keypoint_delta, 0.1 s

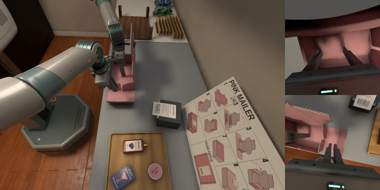R -103 544 426, 21 96 18, 6 18 -98, 10. L -83 644 660, 10 99 0, 4 0 -100, 88. Base. Camera 660, 5 81 58, 100 -6 0

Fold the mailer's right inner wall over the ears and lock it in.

R526513442471503496469501515 L500509500500500497499500506 B500500500
